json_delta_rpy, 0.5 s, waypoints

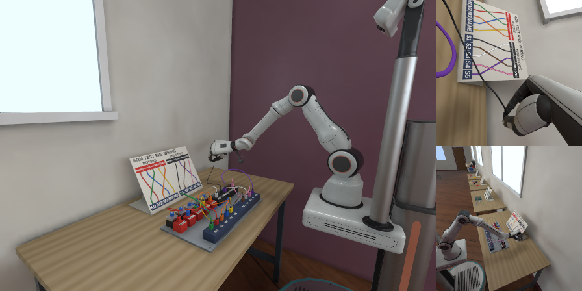R 829 -118 171, 63 -40 -67, 70 66 27, 0, tips 16 52 177, 23 79 178, 9 64 89, -14 61 80, -31 59 72. Base. Camera 69 1027 533, 52 -83 -19, -85 -53 2

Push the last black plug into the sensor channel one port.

{"arm": {"position": {"x": -52.1, "y": 86.2, "z": 36.3}, "rotation": {"roll": 35.9, "pitch": -1.9, "yaw": -23.1}, "thumb": {"thumb_x": 8.1, "thumb_y": 25.1, "thumb_z": -9.0}, "index": {"index_x": 4.4, "index_y": -23.2, "index_z": -9.5}, "middle": {"middle_x": -0.1, "middle_y": -1.3, "middle_z": 1.2}, "ring": {"ring_x": -0.2, "ring_y": 0.0, "ring_z": 0.0}, "little": {"little_x": 1.1, "little_y": -0.9, "little_z": 0.6}}, "base": {"forward": 0.1, "left": -0.1, "turn_left": 0.0}}
